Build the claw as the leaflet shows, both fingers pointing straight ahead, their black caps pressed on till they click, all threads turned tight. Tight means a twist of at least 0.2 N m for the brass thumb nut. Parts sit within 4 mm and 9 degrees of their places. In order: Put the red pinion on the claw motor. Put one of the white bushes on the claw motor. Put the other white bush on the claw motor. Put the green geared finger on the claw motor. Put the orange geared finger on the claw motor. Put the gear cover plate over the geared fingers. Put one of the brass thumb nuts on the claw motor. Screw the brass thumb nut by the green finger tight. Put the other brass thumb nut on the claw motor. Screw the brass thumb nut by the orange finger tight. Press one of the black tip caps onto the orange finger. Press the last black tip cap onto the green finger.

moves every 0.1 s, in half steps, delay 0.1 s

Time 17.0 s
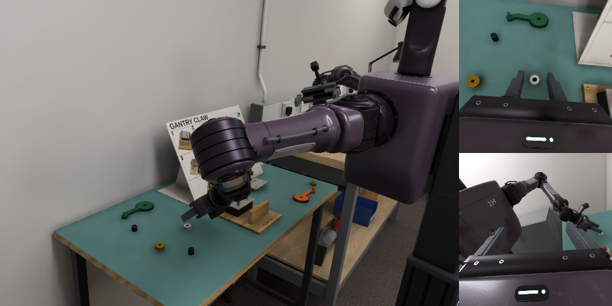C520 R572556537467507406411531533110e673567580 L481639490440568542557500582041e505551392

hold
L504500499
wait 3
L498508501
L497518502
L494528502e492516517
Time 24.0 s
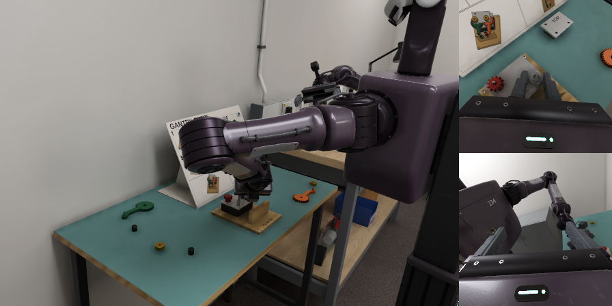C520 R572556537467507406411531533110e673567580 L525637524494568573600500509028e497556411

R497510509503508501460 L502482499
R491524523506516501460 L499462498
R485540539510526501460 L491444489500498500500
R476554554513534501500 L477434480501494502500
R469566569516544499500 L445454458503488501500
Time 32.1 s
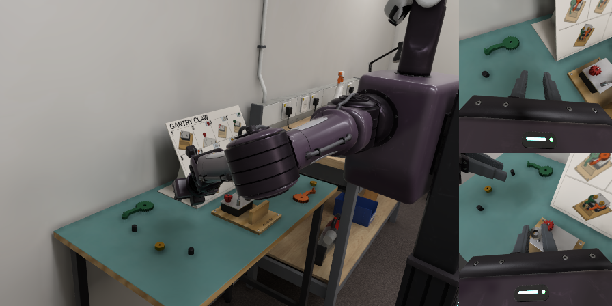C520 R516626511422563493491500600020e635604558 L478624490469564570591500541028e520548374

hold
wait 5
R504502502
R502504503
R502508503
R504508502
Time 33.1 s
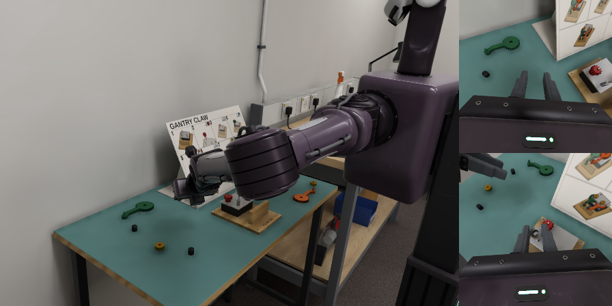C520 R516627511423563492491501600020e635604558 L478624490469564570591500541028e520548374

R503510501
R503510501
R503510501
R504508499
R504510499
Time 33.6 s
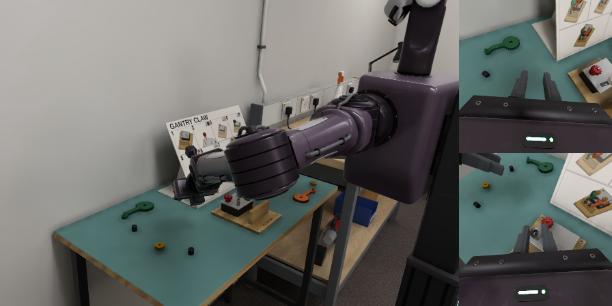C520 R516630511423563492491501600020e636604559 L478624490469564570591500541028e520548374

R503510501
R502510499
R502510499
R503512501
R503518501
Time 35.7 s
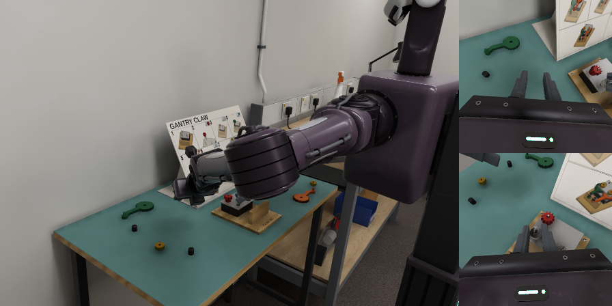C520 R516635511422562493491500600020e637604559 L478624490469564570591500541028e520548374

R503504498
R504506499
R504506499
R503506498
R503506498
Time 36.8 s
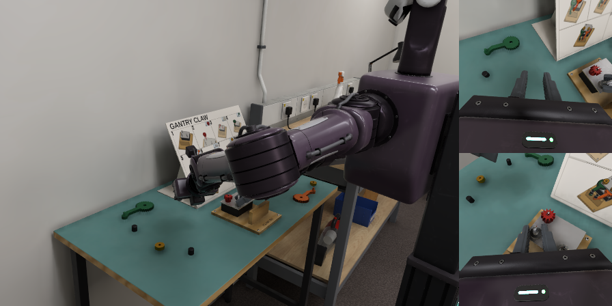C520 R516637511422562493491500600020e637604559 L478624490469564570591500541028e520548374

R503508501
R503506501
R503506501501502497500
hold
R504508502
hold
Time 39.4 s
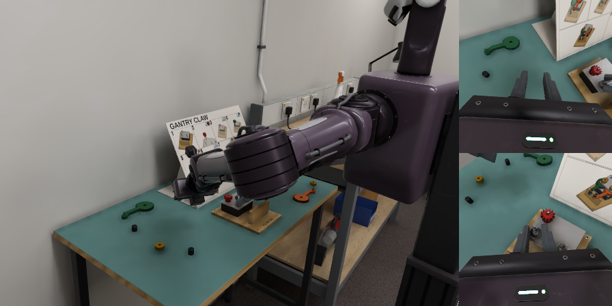C520 R516637511422562494493500600020e637604559 L478624490469564570591500541028e520548374

R504508495
hold
R503508493
R502508496
R501508497
R499506498
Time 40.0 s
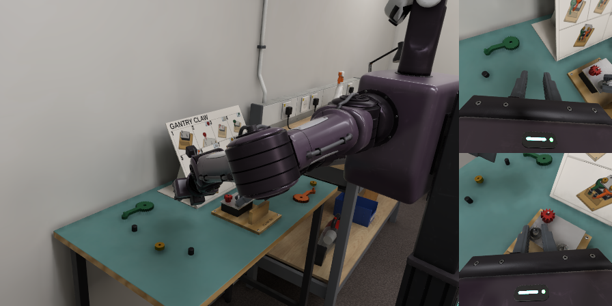C520 R516637511422562494493500600020e637604559 L478624490469564570591500541028e520548374

R500506500
hold
R501506502500500500500
R501506504
R503506505
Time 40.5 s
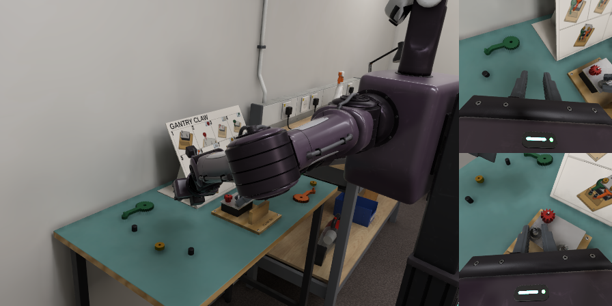C520 R516637511422562494492500600020e637604559 L478624489469564570591500541028e520548374

hold
R505506504
R508506504
R509506506
R508508504
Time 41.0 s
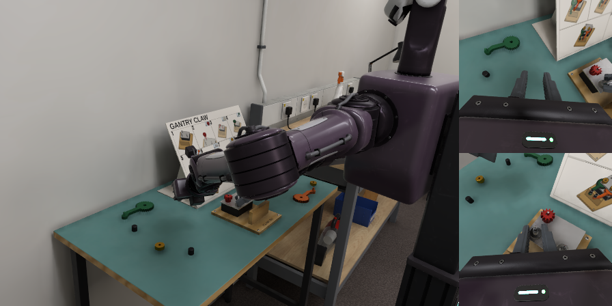C520 R516637511422562493492501600020e638604559 L478624489469564570591500541028e520548374

R508508502
R510508501
hold
R509508499
R509508496
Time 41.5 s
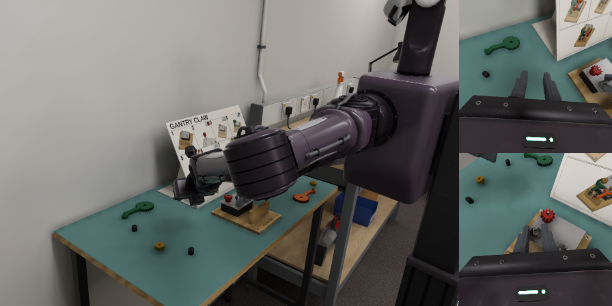C520 R516637511421561494492500600020e638603559 L478624490469564570591500541028e520548374

hold
R507508496
hold
R505510497
R505508497
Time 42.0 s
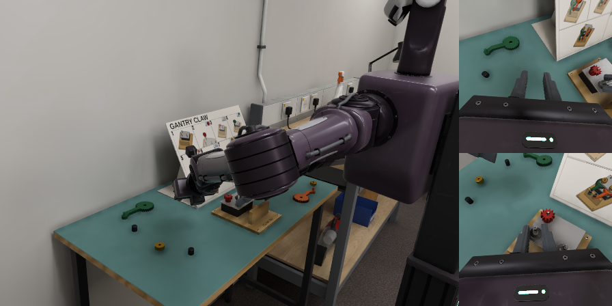C520 R516637511421561494493500600020e637604559 L478624490469564570591500541028e520548374

hold
R506508498
hold
R505508497
R503508498501502497500
R504508499
R506508498501498497500
R505508497501494497500
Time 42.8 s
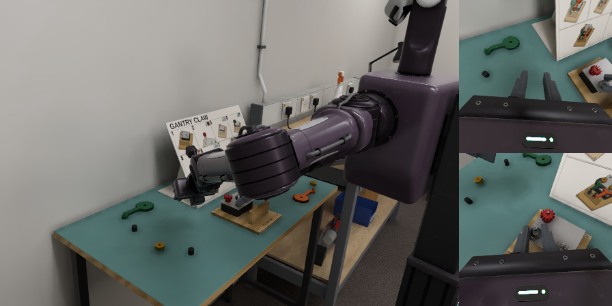C520 R516637511421562495494500600020e637604559 L478624490469564570591500541028e520548374

R505508497501494497500
R504508499501498497500
R506508498501504497500
R506508498501506497500
R503506498501502497500
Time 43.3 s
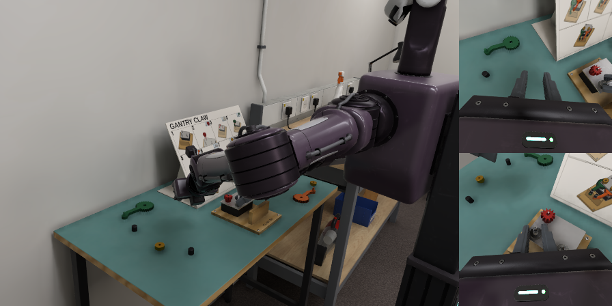C520 R516637511422562495494500600020e637604559 L478624490469564570591500541028e520548374

R503506498501494497500
R505508497499492498500
hold
R503506501501504497500
R503508501501506497500
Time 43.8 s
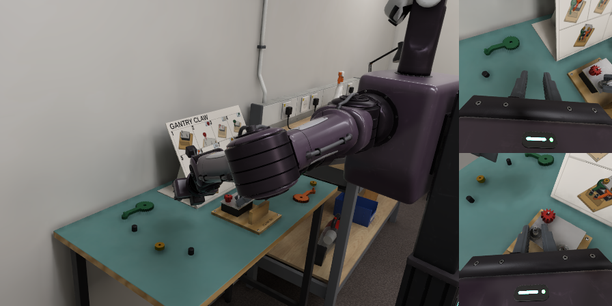C520 R516637511422562493491500600020e637604559 L478624490469564570591500541028e520548374

R504506499
R504506499502496499500
R503508501500492500500
hold
R506506501501502497500
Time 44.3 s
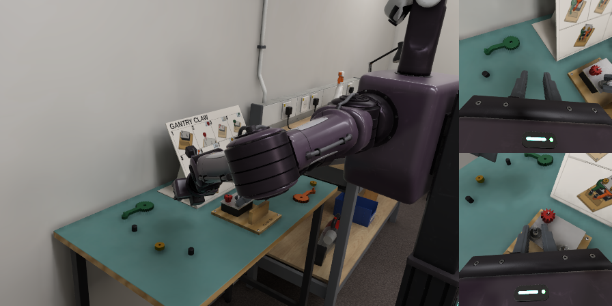C520 R516637511422561492490501600020e637603560 L478624490469564570591500541028e520548374

R507506503501508497500
R505508504501506497500
R506508501501498497500
R506506498501494497500
R507508500501494497500
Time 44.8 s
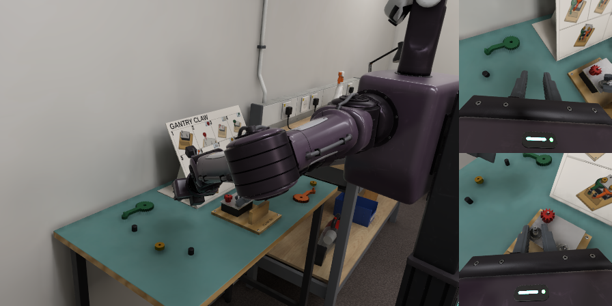C520 R516637511422562494492500600020e637603560 L478624489469564570591500541028e520548374

R507508500501500497500
R504508499501506497500
R506508498501506497500
R505508497501500497500
R503508498501494497500
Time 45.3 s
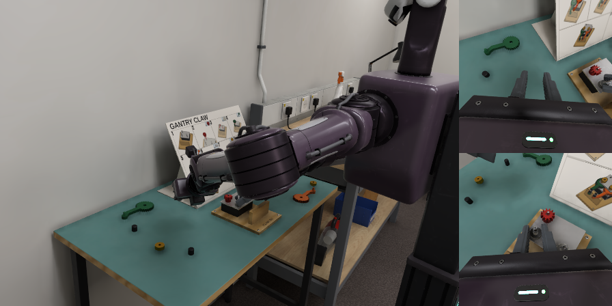C520 R516637511422562495494500600020e637603559 L478624490469564570591500541028e520548374

R503508498501492497500
R502508499501498497500
R503506501501504497500
R501506502499506498500
hold
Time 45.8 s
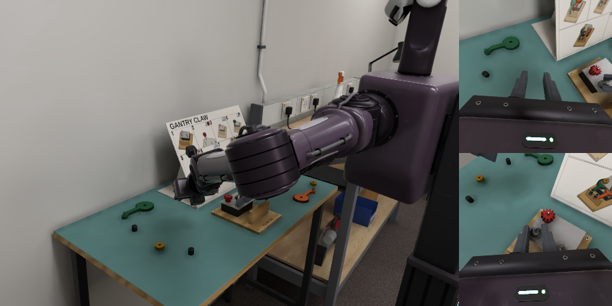C520 R516637511422562494493500600020e637603559 L478624489469564570591500541028e520548374

R502508503502496499500
R504506502502492499500
R505506504
R503506505501504497500
R506508506501510497500
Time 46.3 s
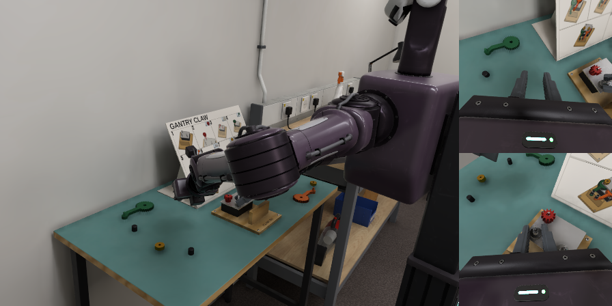C520 R516637511422562492490500600020e637603560 L478624489469564570591500541028e520548374

R508506504
R508506504502498499500
R508508502502492499500
R509508499
R508508502501502497500
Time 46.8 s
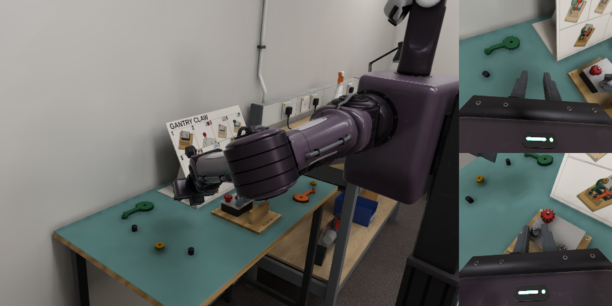C520 R516637511421561492491500600020e638603560 L478624490469564570591500541028e520548374

R510508501501506497500
R509508499501506497500
R508508497501500497500
R507508496501494497500
R507508496501492497500
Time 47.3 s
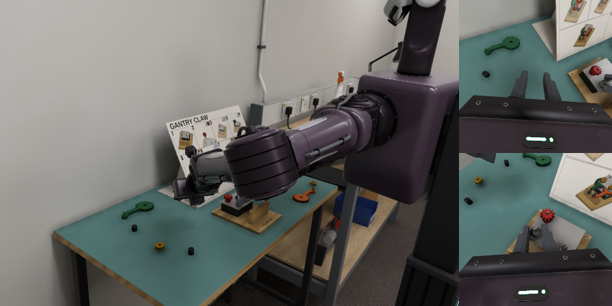C520 R516637511421561494493500600020e637603560 L478624490469564570591500541028e520548374

R506508494501498497500
R504508495501504497500
R502508496501506497500
R502508496501500497500
R499508496501494497500
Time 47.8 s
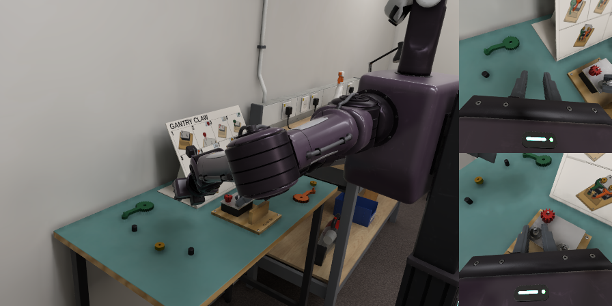C520 R516637511421562496494500600020e637603560 L478624490469564570591500541028e520548374

R499508496501492497500
R499506498499496498500
R500506500499502498500
R498506501499506498500
hold
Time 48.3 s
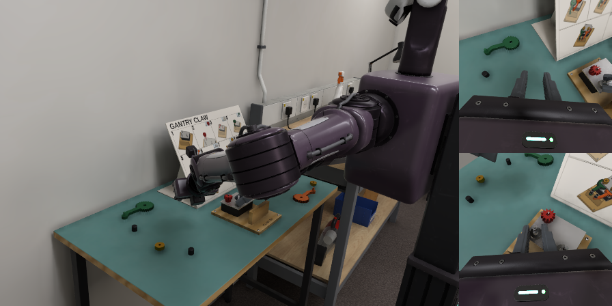C520 R516637511422562494493500600020e636603559 L478624489469564570591500541028e520548374

R498506501500498500500
R499506503500492500500
R501506502
R502506503501502497500
R502506503501508497500
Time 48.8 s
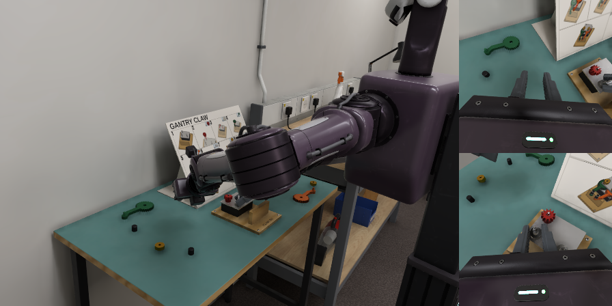C520 R516637511422562492490500600020e637603560 L478624489469564570591500541028e520548374

hold
R504506502500500500500
R503506501500494500500
hold
R504506502501500497500
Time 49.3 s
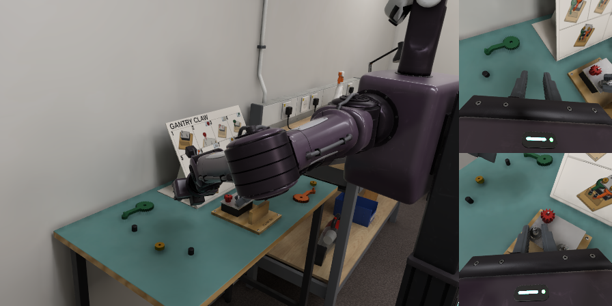C520 R516637511422562492491501600020e637603560 L478624490469564570591500541028e520548374

R505506504501506497500
R504506502
hold
R504508502502496499500
R504508502502494499500
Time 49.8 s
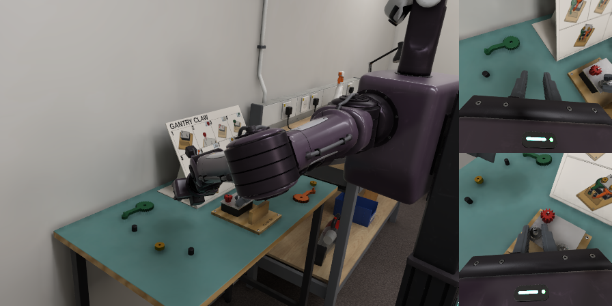C520 R516637511422562494493501600020e637603560 L478624490469564570591500541028e520548374

R504508502501498497500
R504508502501504497500
R503508505501508497500
R503508505501504497500
R504506502501496497500
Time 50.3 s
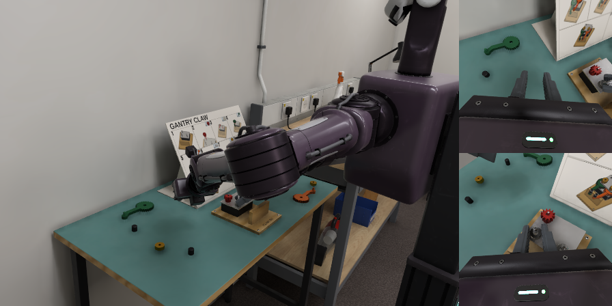C520 R516637511422562495494500600020e637603560 L478624489469564570591500541028e520548374

R504508502502492499500
R505508504502496499500
R505508504501504497500
R505508504501508497500
hold
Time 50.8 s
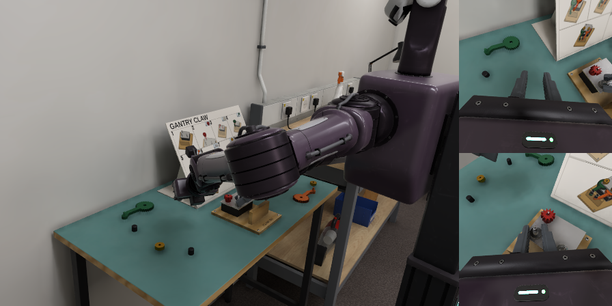C520 R516637511422562494492500600020e637603560 L478624489469564570591500541028e520548374

R506506501501498497500
R506506501501494497500
R506508501
R504508499502502499500
R504508499501506497500
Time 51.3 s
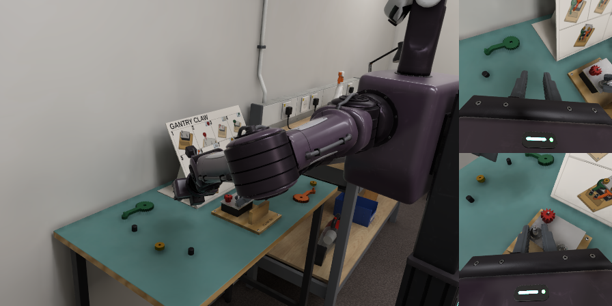C520 R516637511422562493491500600020e637603560 L478624490469564570591500541028e520548374

R504508499501506497500
R503508501501500497500
R502508499501492497500
hold
R503506501
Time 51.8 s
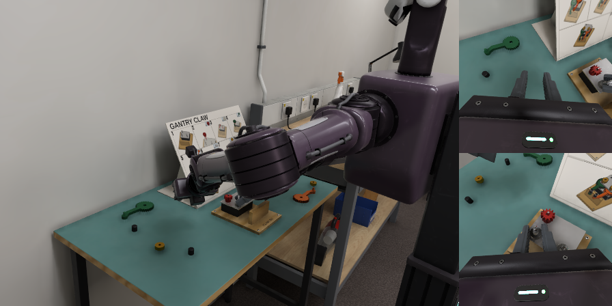C520 R516637511422562493491500600020e637603560 L478624490469564570591500541028e520548374

R502506503501506497500
R502508503
R502508503500502500500
R505506504500496500500
R505506504501494497500
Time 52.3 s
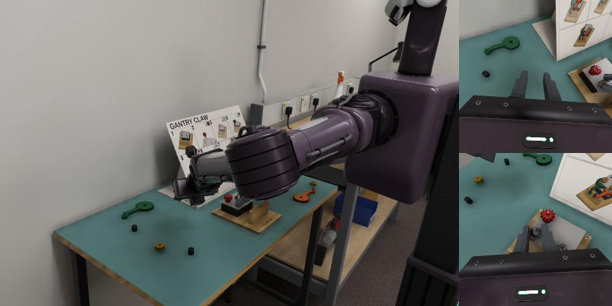C520 R516637511422562494493501600020e637603560 L478624489469564570591500541028e520548374

R505508504
R505508504502504499500
R508508504502508499500
R507508503501506497500
hold
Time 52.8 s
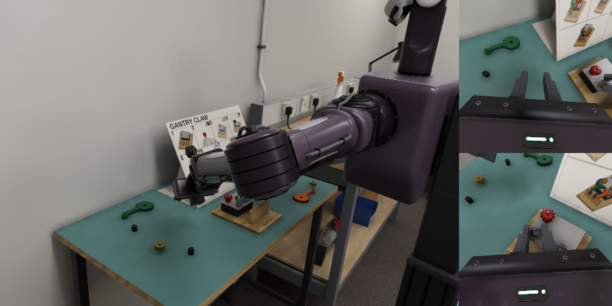C520 R516637511421562495494500600020e637603560 L478624489469564570591500541028e520548374

hold
R503498501500500500500
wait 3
R503498501500500500510
R503498501500500500507
hold
hold
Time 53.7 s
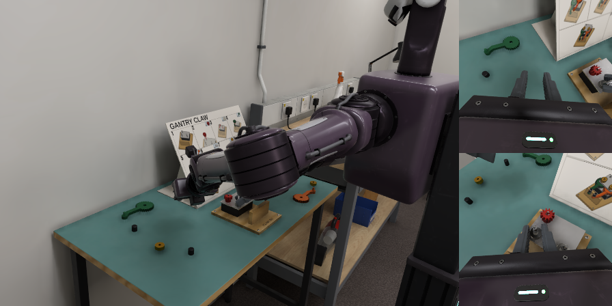C520 R516637511422562495494501600020e637603560 L478624490469564570591500541028e520548374

hold
hold
R503498501 L501498502500500500540
R506488501502498499500 L491502508497504499540
R508472504502496499500 L479508519494510499540
R508450512 L464516532493518497540
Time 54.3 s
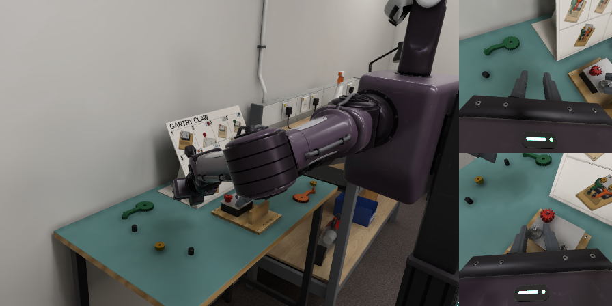C520 R516635512422562494493500600027e637602561 L476625491471565570592500539028e517549377

R512438525499500498500 L449522542491524497540
R528454556 L435528551486530497529
R545482588 L427530556483534497500
R552496602501500497500 L425530560483534497500
R551498605e569466531 L425528560483534500500e443498637
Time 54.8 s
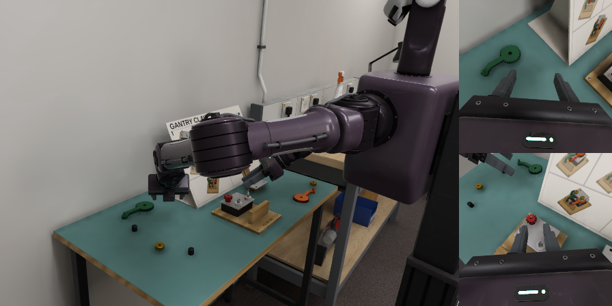C520 R524625527423563494493500600027e648597567 L459633504492574567599500513078e500549402

R550498604e568464526 L431526549484530501500e458498639
R551500601501500497500e566460523 L439520539487526502500
R547496591 L456514527491518501500
R540498577 L472508519494512502500
R531500556 L487504509
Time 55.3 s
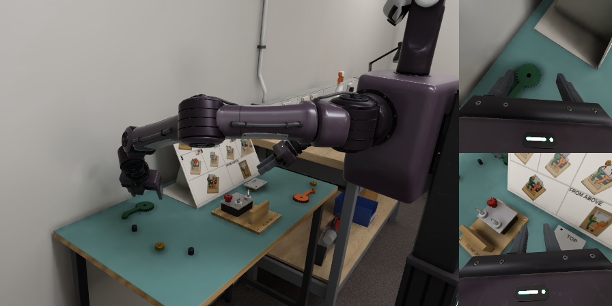C520 R537625554424565494492500600027e665586573 L443639516508582557599499488078e494550432

R521498539 L497500502
R511498519502500499500
hold
hold
hold
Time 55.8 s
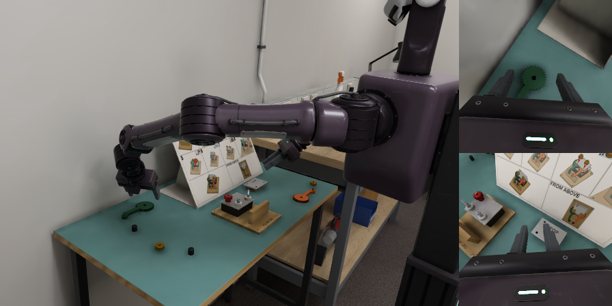C520 R540625561424565495492500600027e668584573 L441640517508582557599500486078e494550433

hold
hold
hold
L503496498
hold
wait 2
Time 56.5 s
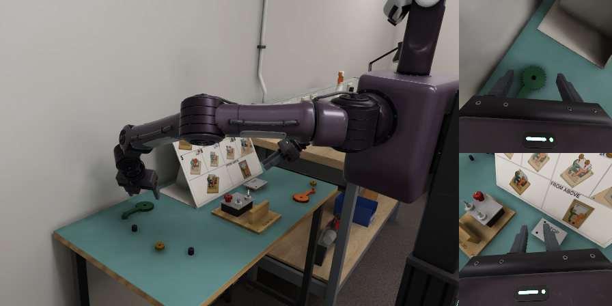C520 R540625561424565495492499600027e668584574 L442639517508582557599500487078e494550433

L503508501
L502518503
L503526508
L503530508
R503498501 L503528505
L503520505
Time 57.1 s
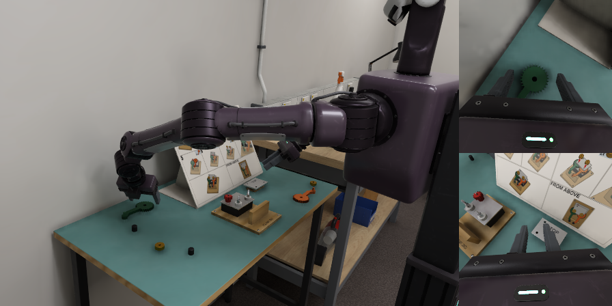C520 R540625561424565495492500600027e668584574 L442646518508582557599500486078e494555437

L504510502
L503502501
hold
L503498498500498500468
hold
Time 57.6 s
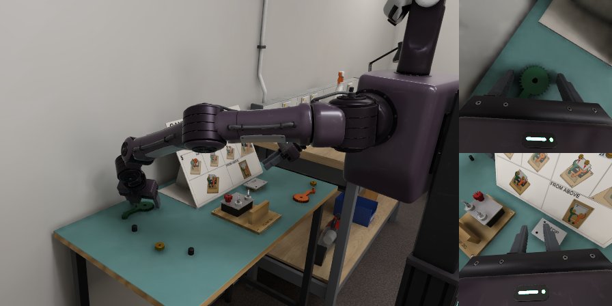C520 R540625561424565495492499600027e668584574 L442648519508582557599500487078e494556438

hold
hold
hold
hold
hold
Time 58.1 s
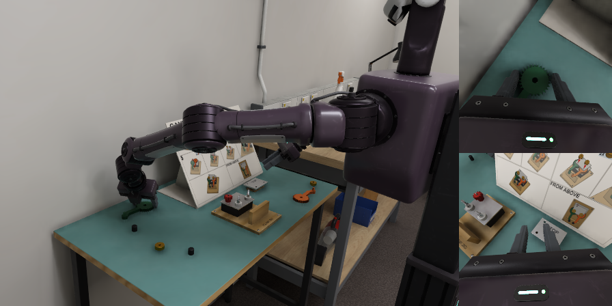C520 R540625561424565495492499600027e668584574 L442648519507582557599500487058e494556437

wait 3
L503482501
L505468497500498500500
L517456486500486500500
L534454472500472500500
L551460461500458500500
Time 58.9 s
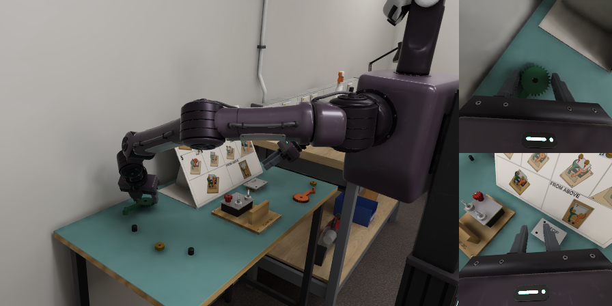C520 R540625561424565494492500600027e668584574 L444642517503582557600500495058e494550426

L564468455500446500500
L575470461500442500500
L584472475500442500500
L591472489500440500500
L598474495499438498500
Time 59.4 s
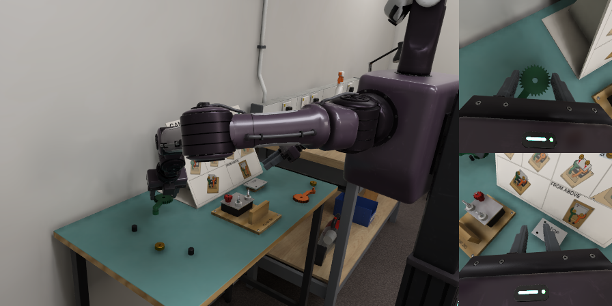C520 R540624561424565495492499600027e668584574 L463633507474582551589500546058e499549403

L597476500499442498500
L593478505498448501500
L588480509498452501500
L583482509498454501500
L583482512499456498500e486484647
